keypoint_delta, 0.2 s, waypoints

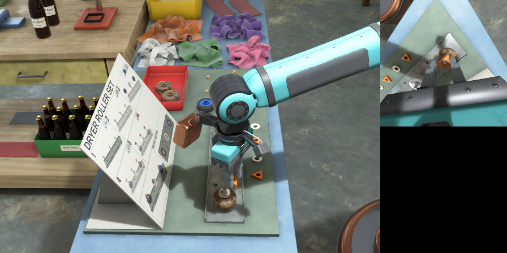R 51 758 794, 0 100 0, -56 0 -83, 28. Camera 882, -4 60 80, 100 7 0

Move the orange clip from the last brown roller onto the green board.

R540515480484499477515499522
